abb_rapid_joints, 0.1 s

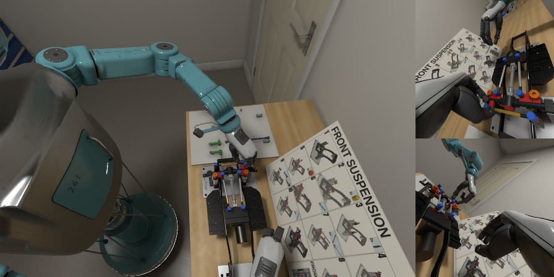R joints 49 19 -13 71 82 -68 -66, 631 -145 145, 35 45 -82, 29 79 55, 12, tips 15 33 124, 21 60 125, 4 60 125. L joints 78 34 -75 92 62 -57 21, 571 87 118, 3 -4 -100, -78 63 -4, 8, tips 15 -30 124, 15 -62 126, 7 -43 74. Torso joints 323. Base. Camera 507 -228 732, -7 55 -83, 100 4 -6
T_ROB_R: MoveAbsJ [49.3,19.1,-12.7,70.5,82.2,-67.6,-66.4], vmax, fine, tool0;
T_ROB_R: g_MoveTo 12.1;
T_ROB_R: Set_thumb [14.8,32.8,124.3];
T_ROB_R: Set_index [21.5,59.7,125.1];
T_ROB_R: Set_middle [4.1,60.1,125.0];
T_ROB_L: MoveAbsJ [77.8,33.9,-75.2,92.4,62.3,-56.8,20.6], vmax, fine, tool0;
T_ROB_L: g_MoveTo 7.7;
T_ROB_L: Set_thumb [14.6,-30.1,124.2];
T_ROB_L: Set_index [15.3,-62.5,125.5];
T_ROB_L: Set_middle [6.6,-43.1,74.0];
Set_torso [322.6];
Set_base [0.0,0.0,0.0];

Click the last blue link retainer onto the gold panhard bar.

T_ROB_R: g_MoveTo 11.9;
T_ROB_R: Set_thumb [15.0,32.9,123.8];
T_ROB_R: Set_index [21.5,59.9,125.2];
T_ROB_R: Set_middle [4.1,60.3,125.1];
T_ROB_L: MoveAbsJ [77.9,34.1,-75.0,92.3,62.7,-56.9,20.2], vmax, fine, tool0;
T_ROB_L: g_MoveTo 6.8;
T_ROB_L: Set_thumb [14.7,-31.6,124.5];
T_ROB_L: Set_index [14.7,-62.8,125.4];
T_ROB_L: Set_middle [6.6,-43.2,74.2];
